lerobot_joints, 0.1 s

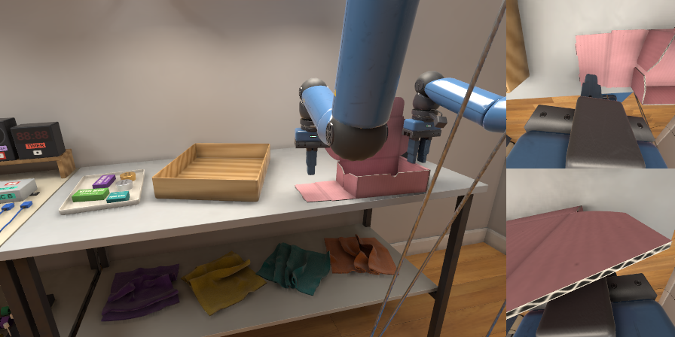R joints -5 7 97 1 -104 5, 475 -174 822, 0 1 -100, 0 -100 -1, 24. L joints -6 6 98 0 -104 -6, 468 172 817, 1 0 -100, -21 -98 0, 0. Torso joints 693. Base. Camera -321 458 1121, 93 -13 -34, -15 -99 -3
{"right_j1.pos": -5.5, "right_j2.pos": 7.3, "right_j3.pos": 97.0, "right_j4.pos": 0.8, "right_j5.pos": -104.3, "right_j6.pos": 5.5, "right_grip.pos": 26, "left_j1.pos": -6.3, "left_j2.pos": 6.0, "left_j3.pos": 97.8, "left_j4.pos": 0.1, "left_j5.pos": -103.6, "left_j6.pos": -5.9, "left_grip.pos": 0, "t1.pos": 692.5, "forward.pos": 0.0, "left.pos": 0.0, "turn_left.pos": 0.0}

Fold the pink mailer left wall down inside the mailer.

{"right_j1.pos": -5.7, "right_j2.pos": 7.3, "right_j3.pos": 94.7, "right_j4.pos": 0.1, "right_j5.pos": -102.2, "right_j6.pos": 5.6, "right_grip.pos": 26, "left_j1.pos": -1.4, "left_j2.pos": 5.8, "left_j3.pos": 93.4, "left_j4.pos": 0.0, "left_j5.pos": -99.1, "left_j6.pos": -1.3, "left_grip.pos": 0, "t1.pos": 691.6, "forward.pos": 0.0, "left.pos": 0.0, "turn_left.pos": 0.0}
